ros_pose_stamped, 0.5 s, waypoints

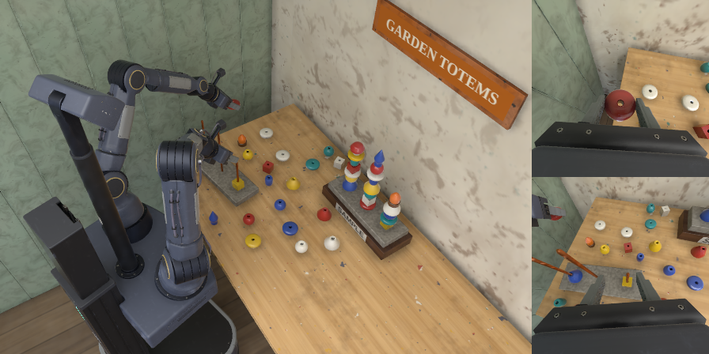R 435 42 210, 63 7 -78, 11 -99 0, 56. L 674 284 148, 68 -8 -73, -11 -99 0, 54. Base. Camera -272 -850 1428, 46 46 -76, 71 -71 0
right_pose: {position: {x: 0.4352, y: 0.0419, z: 0.2104}, orientation: {x: -0.941, y: -0.051, z: -0.334, w: 0.017}}
right_gripper: {position: 0.0562}
left_pose: {position: {x: 0.6742, y: 0.2840, z: 0.1484}, orientation: {x: 0.928, y: -0.053, z: 0.367, w: 0.020}}
left_gripper: {position: 0.0544}
base: {forward: 0.0000, left: 0.0000, turn_left: 0.000}

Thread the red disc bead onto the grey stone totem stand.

right_pose: {position: {x: 0.4361, y: 0.0422, z: 0.2098}, orientation: {x: -0.941, y: -0.051, z: -0.334, w: 0.017}}
left_pose: {position: {x: 0.6750, y: 0.2841, z: 0.1480}, orientation: {x: 0.928, y: -0.053, z: 0.367, w: 0.020}}
left_gripper: {position: 0.0448}
base: {forward: -0.0122, left: 0.0214, turn_left: 0.111}
